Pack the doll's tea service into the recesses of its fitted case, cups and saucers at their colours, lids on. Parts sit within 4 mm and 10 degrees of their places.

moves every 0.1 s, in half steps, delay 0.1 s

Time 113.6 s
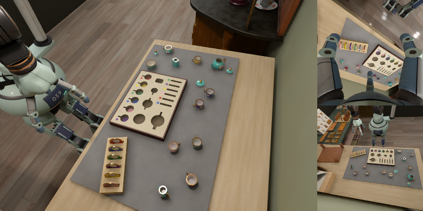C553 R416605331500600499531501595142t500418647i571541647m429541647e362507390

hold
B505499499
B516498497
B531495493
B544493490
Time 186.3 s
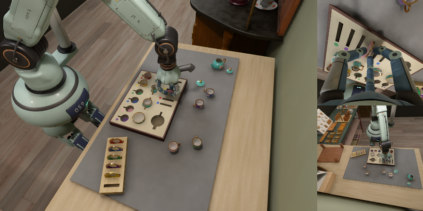C553 R499653381501600503464503407018t500483647i515508647m486509646e438529383

R509466507500492500500
R523470514500482502500t500497500i503502500m497501500
R548480526498460502500
R569492540498440500500t500498500i502501500
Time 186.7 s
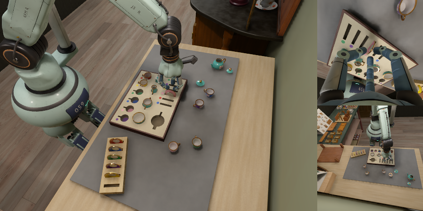C553 R503646383501600503474503404021t500481647i516509647m484509646e436527384

R588502552500424500500
R599506557500414500500
R599516555498414498500
R590528552498422498500
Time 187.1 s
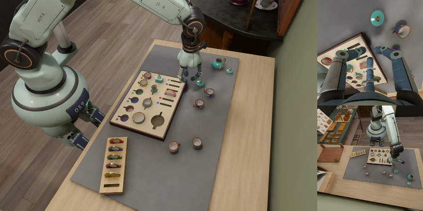C553 R522646395499600501531501405023t500480647i517510647m483510646e446538389

R567538540500440498500
R546542526500460498500
R523532512500480496500
R508524503500492498500
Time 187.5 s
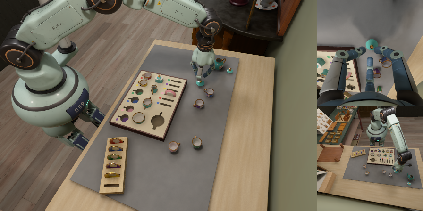C553 R535654402499600500566500425024t500480647i517510647m483510646e456555395

R502512500
hold
hold
hold
hold
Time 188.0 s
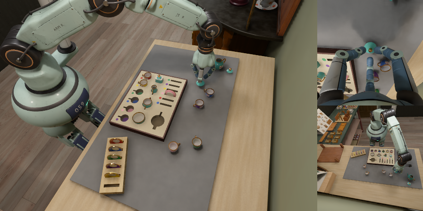C553 R536657402499600500567500426024t500480647i517510647m483510646e457558395

R502508496500500498500
R502516496
R502520498
R502520498t500505500i495497500m504498500
R500516500
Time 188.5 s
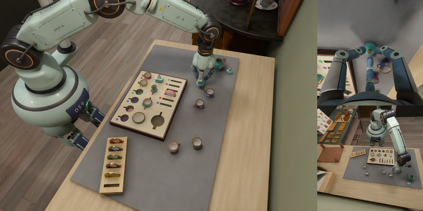C553 R536659402500600500567500426024t500480647i517510647m483510646e458559395

R500510500t500506500i495497500m504498500
Rt500505500i495497500m504498500
Rt500505500i495497500m504498500
Rt500501500i495497500m504498500
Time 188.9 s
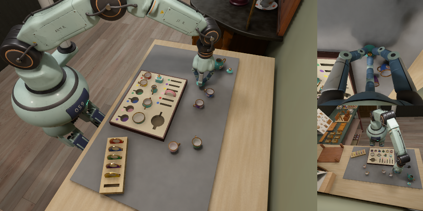C553 R536662402500600500567500426013t500486647i512507647m487508647e458561395

R500502500502502500500i494497499m500500499
R500502500t500504498i496498498m504498498
R500502500500500500500t500509496i493496495m508495495
R498500500t500511495i490494493m513493493
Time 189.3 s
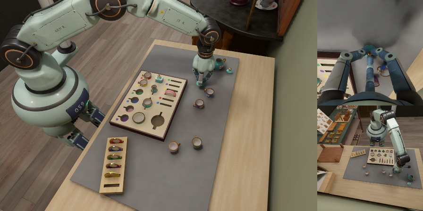C553 R536662402501600501566500425009t500487647i508505647m488507647e458560395

R494488497500498500500t500508497i493496496m509495496
R485476493500496500500t500507497m509494496
R460460480500492500500i493496496
R437444468500486500500
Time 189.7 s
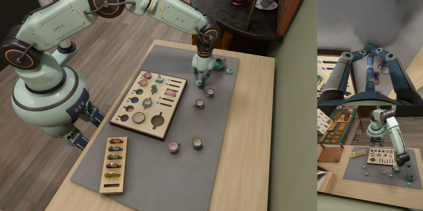C553 R535659401501600500567500426007t500489647i508505647m489507647e457557394

R411438458500480500500
R394442448500476502500t500508496i491495495m510493494
R386454446500474502500t500509495i490494494m511492493
R387468444500474502500
